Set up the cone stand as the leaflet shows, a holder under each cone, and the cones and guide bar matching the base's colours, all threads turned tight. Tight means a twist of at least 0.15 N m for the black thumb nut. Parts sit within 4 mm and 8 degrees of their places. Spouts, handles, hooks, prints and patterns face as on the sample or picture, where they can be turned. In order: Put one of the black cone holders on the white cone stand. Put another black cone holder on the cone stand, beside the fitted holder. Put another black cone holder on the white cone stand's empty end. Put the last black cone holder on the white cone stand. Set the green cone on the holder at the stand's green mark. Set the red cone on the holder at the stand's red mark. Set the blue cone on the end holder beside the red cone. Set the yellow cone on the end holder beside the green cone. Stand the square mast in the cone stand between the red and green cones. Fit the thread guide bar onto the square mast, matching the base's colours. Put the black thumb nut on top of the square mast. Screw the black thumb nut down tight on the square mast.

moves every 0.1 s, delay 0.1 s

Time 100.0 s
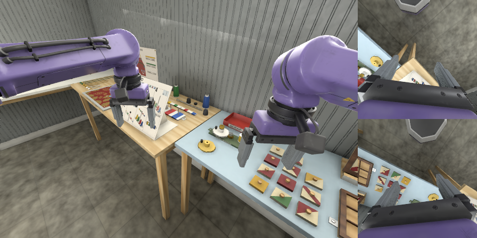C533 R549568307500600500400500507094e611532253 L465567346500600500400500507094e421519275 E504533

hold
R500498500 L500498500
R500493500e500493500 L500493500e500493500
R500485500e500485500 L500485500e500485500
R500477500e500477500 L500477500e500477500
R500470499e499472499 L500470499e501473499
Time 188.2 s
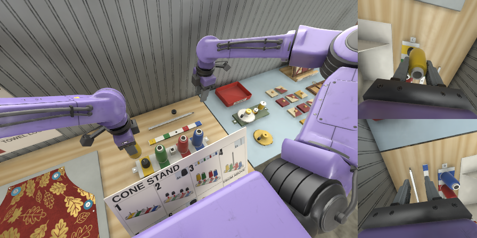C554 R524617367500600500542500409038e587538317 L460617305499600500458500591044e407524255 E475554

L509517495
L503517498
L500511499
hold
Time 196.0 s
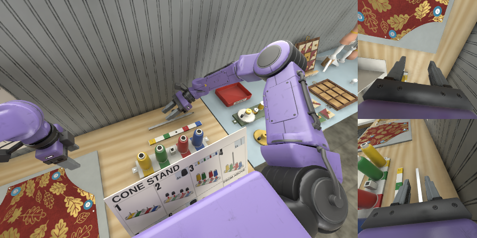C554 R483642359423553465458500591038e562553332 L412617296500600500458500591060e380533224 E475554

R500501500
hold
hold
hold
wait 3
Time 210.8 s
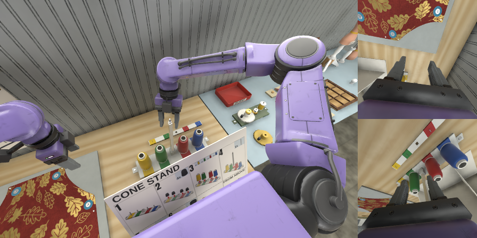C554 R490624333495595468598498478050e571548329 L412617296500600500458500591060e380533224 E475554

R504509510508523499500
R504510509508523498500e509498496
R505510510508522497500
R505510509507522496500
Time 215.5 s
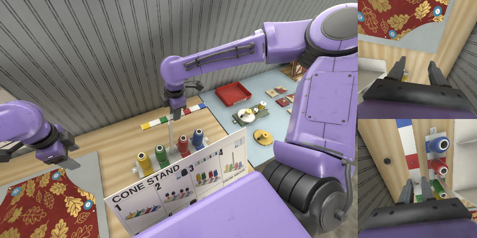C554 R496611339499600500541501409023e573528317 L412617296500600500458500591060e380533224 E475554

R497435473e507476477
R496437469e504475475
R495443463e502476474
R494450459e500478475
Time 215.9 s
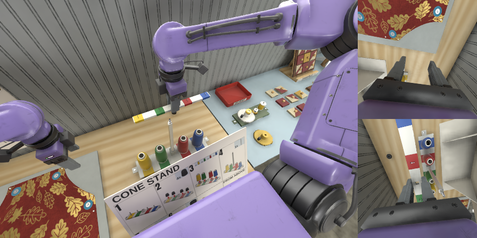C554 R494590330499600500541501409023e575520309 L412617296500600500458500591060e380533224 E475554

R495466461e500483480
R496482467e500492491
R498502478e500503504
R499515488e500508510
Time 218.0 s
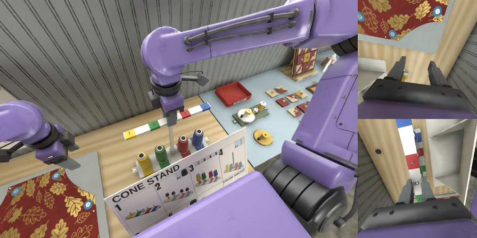C554 R492590316500600500541500409023e575520309 L412617296500600500458500591060e380533224 E475554

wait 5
R500500500
R499501500
R499503500
R500506500
R500507500
R501508500
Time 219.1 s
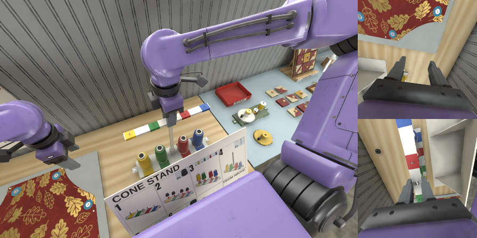C554 R492592316500600500541500409023e574520310 L412617296500600500458500591060e380533224 E475554

R500505500
hold
hold
R500500500500500500521
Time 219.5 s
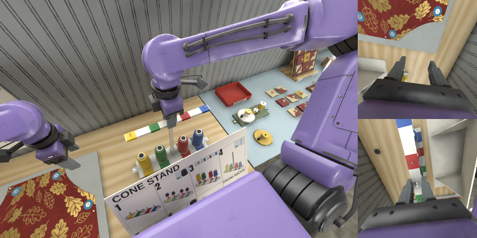C554 R492593316500600500541500409023e574520310 L412617296500600500458500591060e380533224 E475554

hold
hold
hold
hold
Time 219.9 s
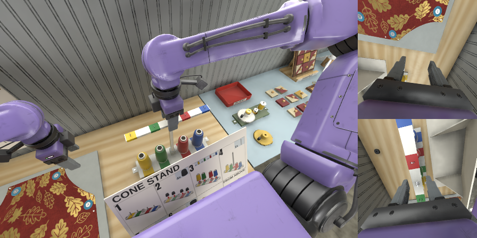C554 R492593316500600500542500409044e574520310 L412617296500600500458500591060e380533224 E475554

R500495500
R500488500
R500475504500499500500
R500467509501497499500e501496494
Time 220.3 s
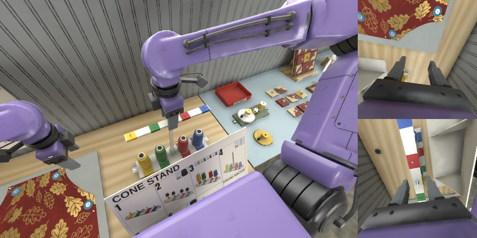C554 R492590316500600500542500409044e575520309 L412617296500600500458500591060e380533224 E475554

R500471523502494497500
R501483535502491496500 L500500500
R501503548503488495500
R501518555503487495510
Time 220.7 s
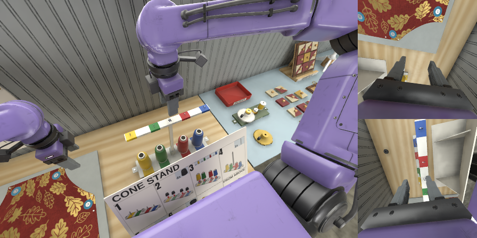C554 R492582324503600502548500412044e574519309 L412617296500600500458500591060e380533225 E475554

R501531557504486494500e485521525
R501538556504486494500
R501542554505486495500
R501545552505487496500
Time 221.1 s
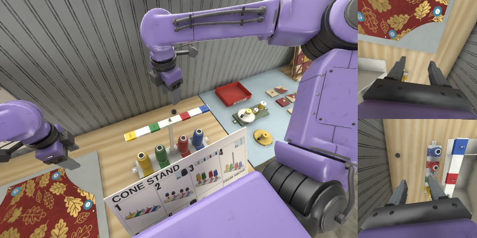C554 R493594345509599507563499422054e567527318 L412617296500600500458500591060e380533224 E475554

R501547550505488496500
R501548548505488497500
R500551546505489497500e487532520
R500553543505489497500e487534519
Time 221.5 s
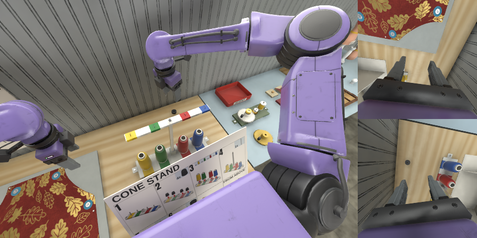C554 R493610362512598513573500432054e563536325 L412617296500600500458500591060e380533224 E475554

R500556538504490497500e486535518
R500558533504491498500
R500558525503493499500
R500556518
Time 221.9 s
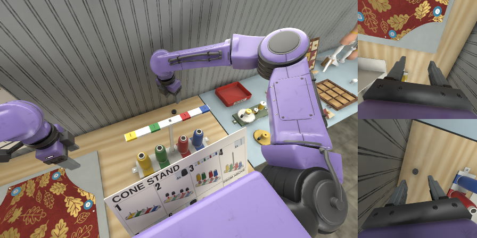C554 R493629374514597518580499440054e558548331 L412617296500600500458500591060e380533224 E475554

R500547510502497500500
R500537505e494519505
R499526501e495515504
R500519500e497512503
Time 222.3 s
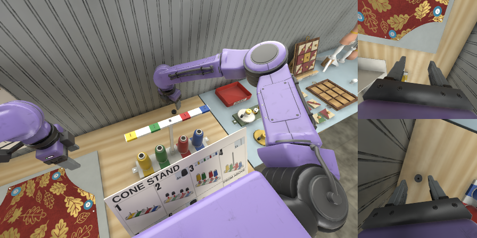C554 R493643377514597520582500442054e555555333 L412617296500600500458500591060e380533224 E475554

R500511499
R500505500500500500500
hold
hold
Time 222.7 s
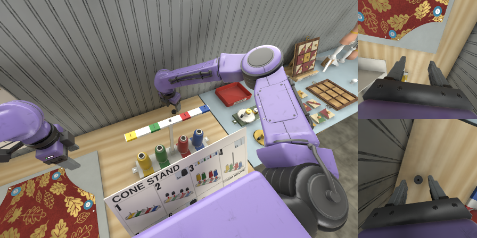C554 R493646377514597520582500442054e554556333 L412617296500600500458500591060e380533224 E475554

hold
R500505499
R500511499
R500519499
R500522499
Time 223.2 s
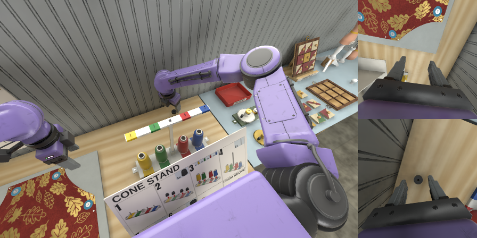C554 R493648376514597520582500442054e553558333 L412617296500600500458500591060e380533224 E475554

R500521500
R500517499
R500510500
hold
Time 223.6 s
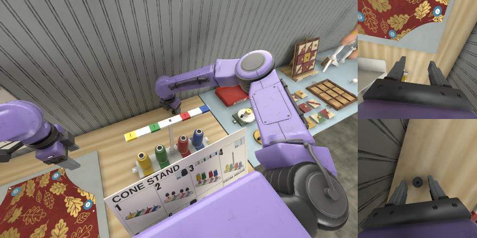C554 R493655376514597519582500442054e552560334 L412617296500600500458500591060e380533224 E475554

hold
hold
R500500500500500500460
R500500500500500500460
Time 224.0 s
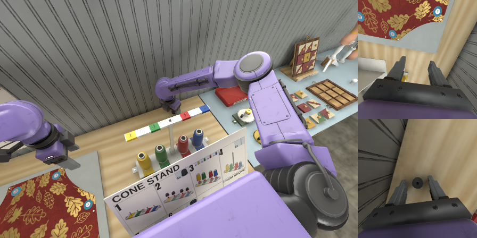C554 R493655376514597520582500442052e552561334 L412617296500600500458500591060e380533224 E475554

R500500500500500500463
hold
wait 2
R500494500
R500486499e507495499
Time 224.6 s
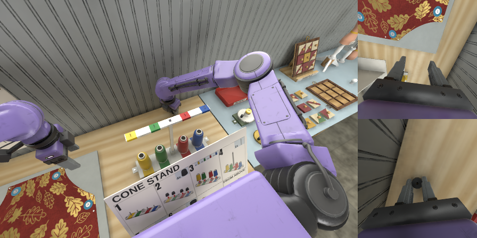C554 R493655376514597520582500442025e552561334 L412617296500600500458500591060e380533224 E475554

R500471497500499500500
R500459492500497500500
R500446486500493500500
R500441478500489500500e523468491
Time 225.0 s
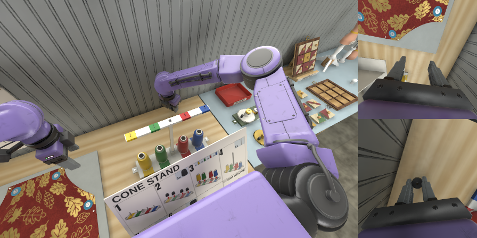C554 R493643374513597520583500445025e556554332 L412617296500600500458500591060e380533224 E475554

R500439470500485500500e526469489
R500440465500482499500e527471487
R500442461499480499500e526473486
R500444458499479499500e525476485
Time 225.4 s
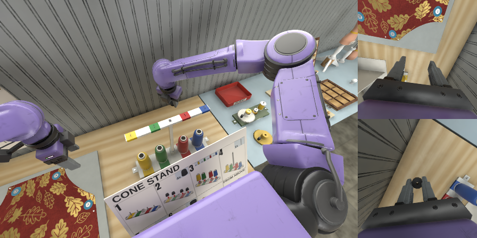C554 R493623363509597523592501462025e565544328 L412617296500600500458500591060e380533224 E475554

R499446455499478500500
R500449453499477500500
R500450452499476499500
R500452451500476499500
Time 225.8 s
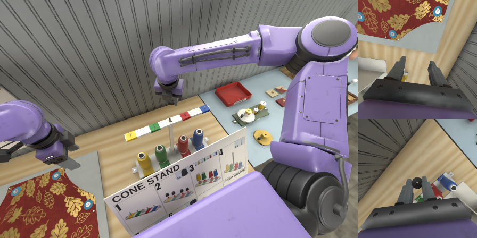C554 R493605348502597524599501487025e573536323 L412617296500600500458500591060e380533224 E475554

R499453451500475499500e517485485
R499454451499475500500e515488486
R500455451499475500500e513489487
R500458452499476499500e511488487
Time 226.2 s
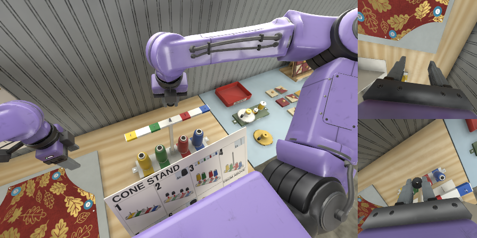C554 R493589332496597524599500516025e579532318 L412617296500600500458500591060e380533224 E475554

R500466456500478499500
R499476461499481499500
R499492472499486500500
R500506483499491500500
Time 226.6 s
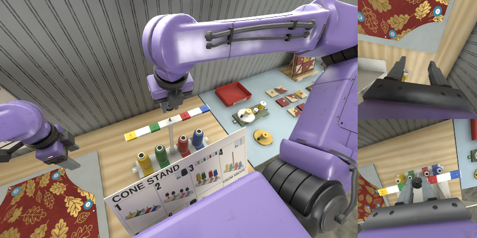C554 R492580320491597523593500537025e581529315 L412617296500600500458500591060e380533225 E475554

R500515493
R500516497
R500512499
hold
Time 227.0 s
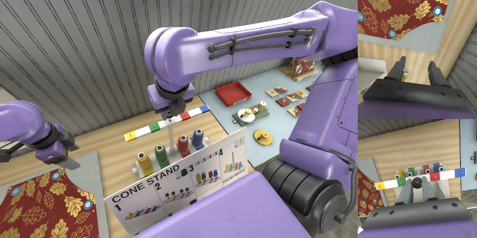C554 R492585316490597522591500542025e581530315 L412617296500600500458500591060e380533224 E475554

hold
hold
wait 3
R500502500
R501505500
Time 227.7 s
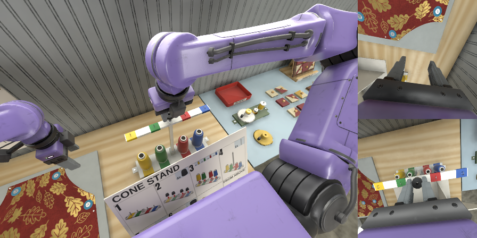C554 R492585316490597522591500542025e581530316 L412617296500600500458500591060e380533224 E475554

R501507501
R501507501
R500506500
R500506500
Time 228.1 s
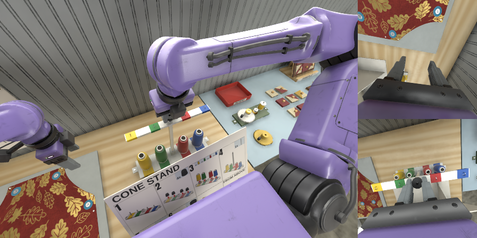C554 R493587317490597522591500542025e581531316 L412617296500600500458500591060e380533224 E475554

R500507499
R501509500
hold
hold
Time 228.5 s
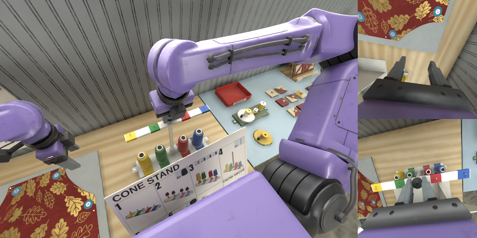C554 R492587317489597523591500542025e581531317 L412617297500600500458500591060e380533225 E475554

hold
R500506501
R500503501
R500499501
R501497501
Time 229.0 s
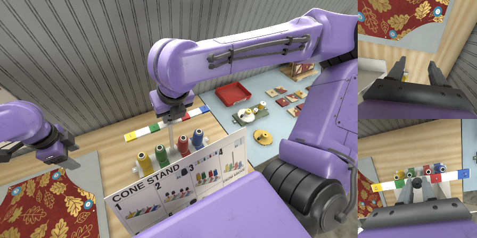C554 R493587317490597522591500542025e581531316 L412617296500600500458500591060e380533225 E475554

R501496501
hold
hold
hold
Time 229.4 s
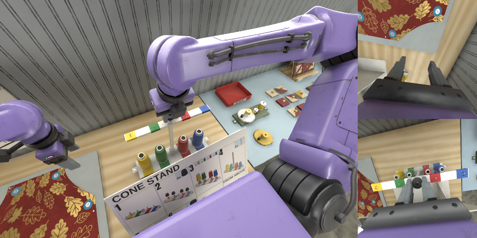C554 R493586317490597522591500542025e581531316 L412617296500600500458500591060e380533225 E475554

hold
hold
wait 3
R499500499
R499501499
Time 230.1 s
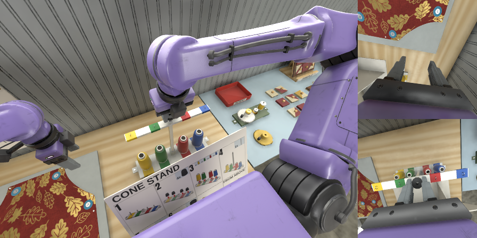C554 R493586317490597522591500542025e581531316 L412617296500600500458500591060e380533224 E475554

R499502499
R500504499
R500506499
R501507500
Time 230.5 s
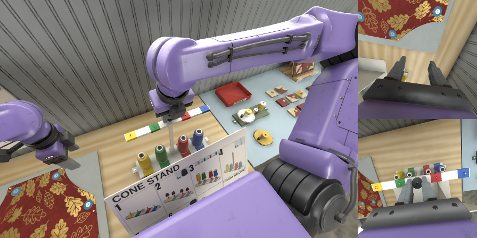C554 R492587316490597522591500542025e581531316 L412617296500600500458500591060e380533224 E475554

R500507500
R500506500
hold
hold
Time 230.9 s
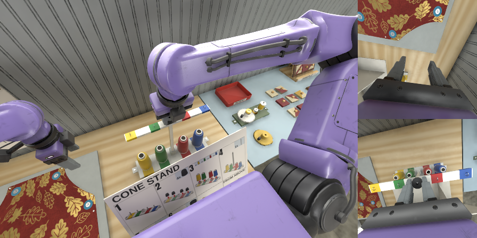C554 R492589316490597522591500542025e581531316 L412617296500600500458500591060e380533224 E475554

hold
hold
R500502500499500500513
hold
hold
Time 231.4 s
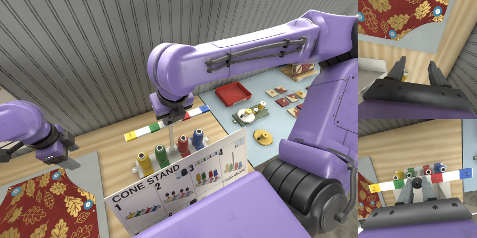C554 R492589316490597522591500542038e581531316 L412617296500600500458500591060e380533225 E475554

hold
R500499500499500499500
R500499500496500498500
R500500500491500496500
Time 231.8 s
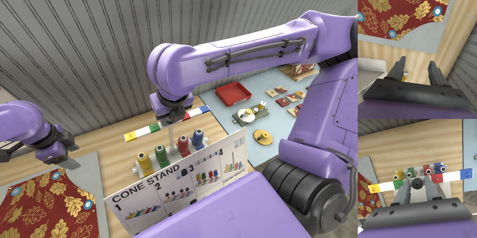C554 R492589316491597521591500542038e580531317 L412617296500600500458500591060e380533224 E475554

R500501500486500494500e491504507
R500501500484500493500
R500501500486500494500
R500500500491500496500
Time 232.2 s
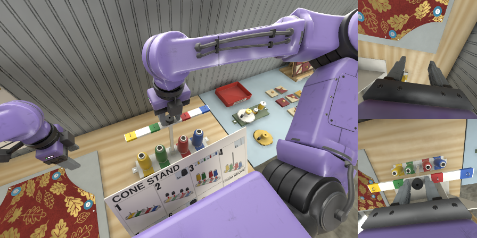C554 R492590316498600504591500542038e578532319 L412617296500600500458500591060e380533224 E475554

R500500499495500498500
hold
hold
hold
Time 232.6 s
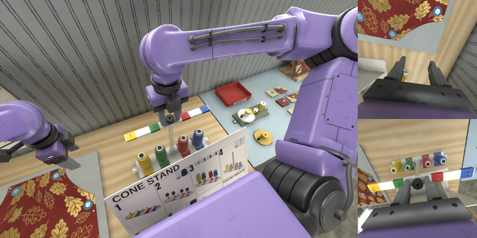C554 R492590316500600500591501542038e577533319 L412617296500600500458500591060e380533224 E475554

R500500500500500500462
hold
R500500500
hold
hold
R500501500
R500502500
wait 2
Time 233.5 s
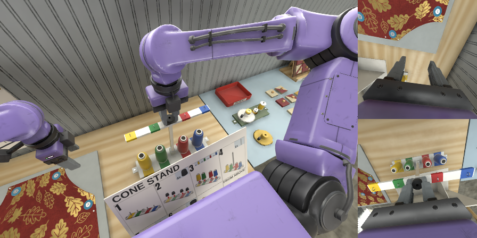C554 R492590316500600500591501542025e576533319 L412617296500600500458500591060e380533225 E475554

R500502500500513499500
R500502500500527499500
R500502500500545500500e499486490
R501502500500556500500
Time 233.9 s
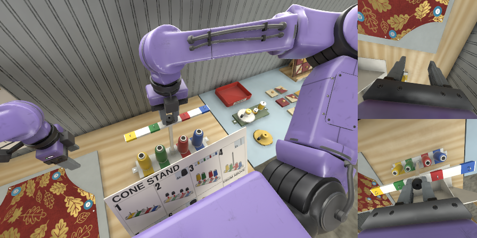C554 R492590316500600500598500518025e576530317 L412617296500600500458500591060e380533225 E475554

R501502500500563500500
R500502500500566500500
R500502500500566499500e495477481
R500502500500566499500
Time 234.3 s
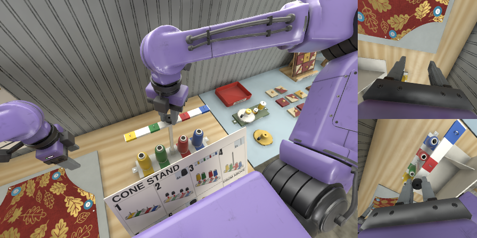C554 R492590316500600500585500447025e575522311 L412617296500600500458500591060e380533225 E475554

R500502500500566500500
R500502500500567500500e492477477
R501502500499567500500e495485484
R501502500499567500500e498494494
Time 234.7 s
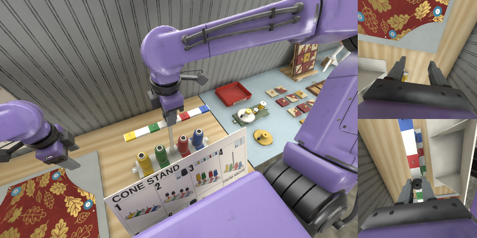C554 R492590316500600501523501403025e573515304 L412617296500600500458500591060e380533225 E475554

R500502501499566500500e500499499
R500502500499566500500e501502502
R500502500500566501500e500501501
R500502500500566501500e501500500
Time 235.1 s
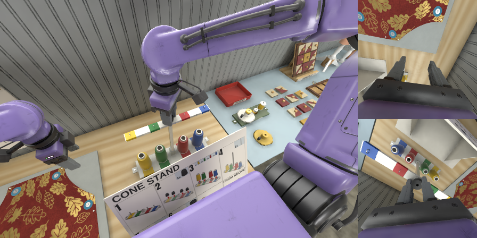C554 R492590316501600500449501414025e572514303 L412617296500600500458500591060e380533224 E475554

R500502500500566501500e501500500
R500502500499567501500e501502501
R500502500500567501500e501502502
R500502500500567501500e501501501
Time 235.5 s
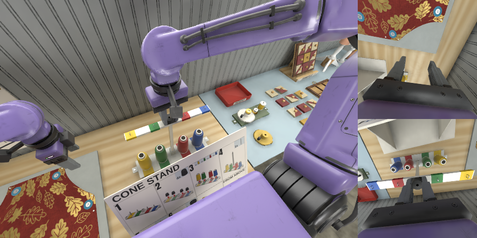C554 R492590316501600500406501465025e572514303 L412617296500600500458500591060e380533225 E475554

R500502500500566501500e501501501
R500502500500566501500e499496495
R499502500500566501500
R499502501500565501500e490482477
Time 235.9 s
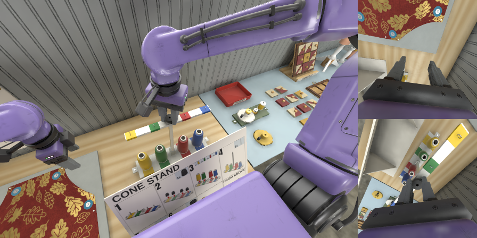C554 R492590316501600500413501549025e572513302 L412617296500600500458500591060e380533225 E475554

R499502501500558501500
R500502501501548500500e490486478
R500502501501530500500
R500502501501515500500
